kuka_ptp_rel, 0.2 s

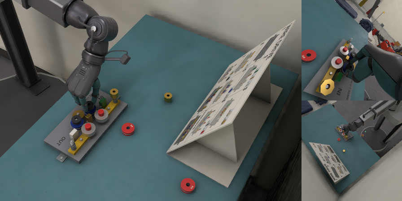R joints -7 81 117 -37 -84 97, 661 -32 61, 0 0 -100, 10 -99 0, 5, tips 16 28 122, 15 64 123, 7 33 70, -8 28 64, -17 31 56. Torso joints 703. Base. Camera 1230 -417 890, -41 48 -77, 75 66 1

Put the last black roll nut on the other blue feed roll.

PTP_REL {A1 -0.09, A2 0.80, A3 -4.8, A4 -0.06, A5 -0.03, A6 -1.08}
GRIP(0.0)
SET_thumb({thumb_x -1.7, thumb_y -9.2, thumb_z 3.3})
SET_index({index_x -1.0, index_y 8.7, index_z 1.9})
